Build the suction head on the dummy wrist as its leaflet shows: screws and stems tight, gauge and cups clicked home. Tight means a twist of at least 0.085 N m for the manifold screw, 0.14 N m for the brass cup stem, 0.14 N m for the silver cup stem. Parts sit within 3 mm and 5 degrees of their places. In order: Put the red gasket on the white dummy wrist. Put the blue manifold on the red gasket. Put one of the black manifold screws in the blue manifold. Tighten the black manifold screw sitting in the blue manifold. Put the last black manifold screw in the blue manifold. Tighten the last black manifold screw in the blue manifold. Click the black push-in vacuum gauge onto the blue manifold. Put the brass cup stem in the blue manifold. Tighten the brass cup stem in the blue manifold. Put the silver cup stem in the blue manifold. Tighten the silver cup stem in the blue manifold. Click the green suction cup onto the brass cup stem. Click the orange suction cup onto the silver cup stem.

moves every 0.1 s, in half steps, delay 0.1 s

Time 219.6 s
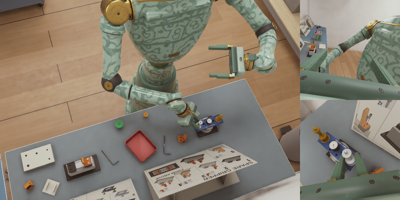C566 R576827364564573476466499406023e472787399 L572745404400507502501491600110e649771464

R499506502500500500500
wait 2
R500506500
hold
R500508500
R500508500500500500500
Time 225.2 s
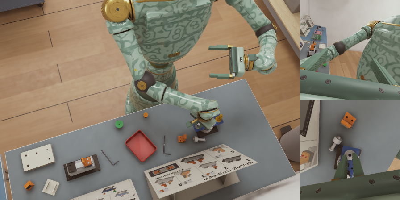C566 R575828364501600500436500577013e509772394 L572745404400507502501491600110e649771464

R499500502500604500500
R500500500500604500500
R500498500500604500500
R499498502500604500500
R499500502500604500500
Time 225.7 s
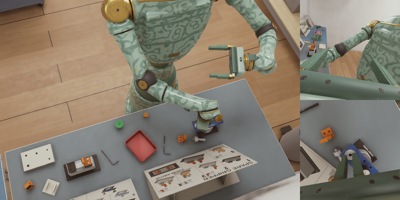C566 R575828364500600500528500596013e510774396 L572745404400507502501491600110e649771464

R498500499500604500500
R500500500500604500500
R500498500500604500500
R500498500500604500500
R499500502500604500500
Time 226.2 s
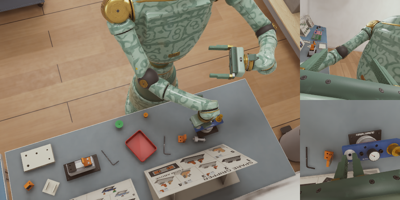C566 R575828364500600500595500532013e512777400 L572745404400507502501491600110e649771464

R499500502500604500500
R500498500500604500500
R499498502500604500500
R499500502499604502500e512506516
R499500502500596500500
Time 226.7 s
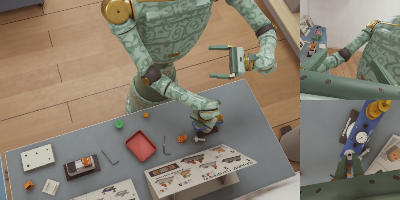C566 R575828364501600500580500440013e515779405 L572745404400507502501491600110e649771464

R500498500498560499500
R500498500498522499500
hold
hold
hold
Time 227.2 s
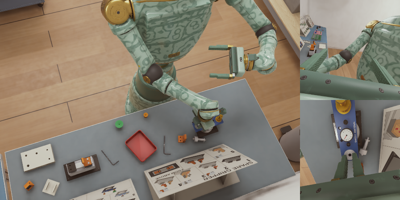C566 R575828364501600500544499410013e517780408 L572745404400507502501491600110e649771464

R496500499 B500500501
R492500498 B500501503
R489500496500502500500 B500502505
R487498496500504500500 B500502507
R483498495500504500500 B500502509
R477500493500504500500 B500503511
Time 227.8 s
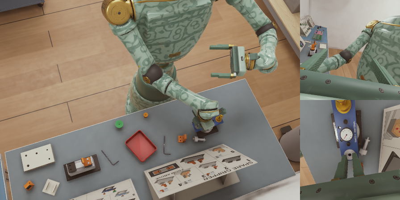C566 R575829364501600500544500410013e517781408 L573745405400507501500491600110e650771466

R471500491500506500500 B500503513
R469500491499506502500 B500504514
R466500488499506502500 B500504516
R462500486502508501500 B500505518
R458500487502508501500e473512498 B500505519
